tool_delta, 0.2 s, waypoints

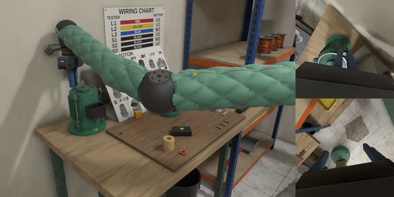R 900 163 1299, 0 100 0, 96 0 29, 110. L -304 322 941, 0 100 0, 29 0 96, 12. Base. Camera 1296, 0 38 93, 100 0 0

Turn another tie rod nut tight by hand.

R500500500500500500500 L499503500500500554495 B500500500
